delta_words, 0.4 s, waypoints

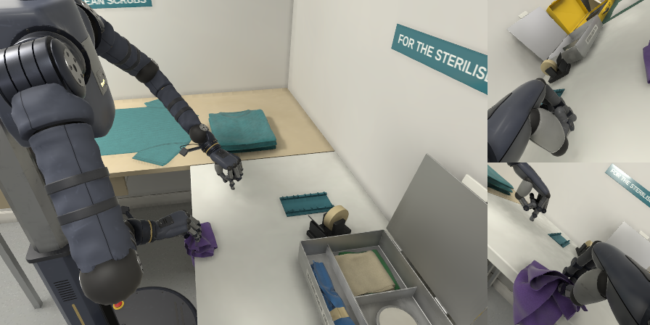R -157 708 682, 48 84 26, 74 -55 39, 1, tips 15 34 125, 22 51 126, 4 50 126, -13 47 122, -28 49 109. L -48 702 896, 26 94 -22, -72 34 61, 0, tips 21 -45 81, 17 -48 125, 6 -44 74, -10 -40 67, -22 -39 60. Base. Camera 1611, -1 56 83, 100 1 0

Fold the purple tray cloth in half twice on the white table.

R left 6 down 9 cw 3 tipright 1 close 1t501513496i499492497m501496498r500500500l500500500 L right 0t500500500i500500500m500500501r500500500l500500500 B500500500
